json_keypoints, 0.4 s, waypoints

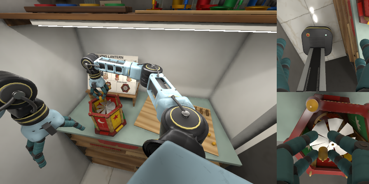R 538 -369 1040, -2 1 -100, -89 -46 1, 13, tips 19 -15 131, 19 15 131, -19 15 131, -19 -15 132. L 403 -81 1115, 0 0 -100, 0 -100 0, 112, tips 19 66 131, 19 -66 131, -19 -66 131, -19 66 131. Base. Head -60 39. Camera 98 -77 1458, 39 -67 -63, -86 -50 0
{"right": {"points": [540.0, -370.1, 1160.3, 553.0, -361.0, 1040.2, 523.3, -376.3, 1040.5], "thumb": [18.5, -14.8, 131.3], "index": [18.6, 14.8, 131.2], "middle": [-18.6, 15.3, 131.1], "ring": [-18.6, -15.0, 131.5]}, "left": {"points": [403.1, -80.9, 1234.5, 402.9, -146.4, 1114.4, 402.9, -14.7, 1114.7], "thumb": [18.6, 66.1, 131.0], "index": [18.6, -66.1, 131.0], "middle": [-18.6, -66.1, 131.0], "ring": [-18.6, 66.1, 131.0]}, "base": [0.0, 0.0, 0.000], "head": [-1.044, 0.684]}

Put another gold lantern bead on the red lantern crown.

{"right": {"points": [604.1, -333.0, 1156.6, 618.2, -323.9, 1036.6, 588.8, -339.8, 1036.6], "index": [18.6, 14.9, 131.3], "middle": [-18.6, 10.6, 129.5], "ring": [-18.6, -9.6, 130.1]}, "left": {"points": [403.3, -80.7, 1234.5, 403.0, -146.3, 1114.4, 402.9, -14.6, 1114.6]}, "base": [0.1, 0.1, 0.000], "head": [-1.041, 0.685]}
